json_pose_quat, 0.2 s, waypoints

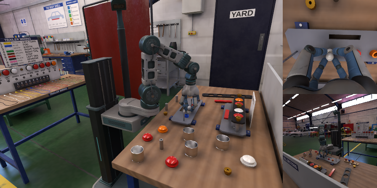R 415 163 56, 0 0 -100, 69 72 0, 29, tips 0 -24 157, 24 0 158, 0 24 157, -24 0 157. Base. Camera 642 -802 524, -48 80 -35, 87 49 -7
{"arm": {"position": [0.415, 0.163, 0.056], "rotation": [0.002, -0.373, -0.928, -0.001], "gripper": 0.029, "thumb": [0.000, -0.024, 0.157], "index": [0.024, 0.000, 0.158], "middle": [0.000, 0.024, 0.157], "ring": [-0.024, 0.000, 0.157]}, "base": [0.000, 0.000, 0.000]}

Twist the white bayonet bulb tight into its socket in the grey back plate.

{"arm": {"position": [0.415, 0.164, 0.057], "rotation": [0.002, -0.199, -0.980, -0.001], "gripper": 0.030}}
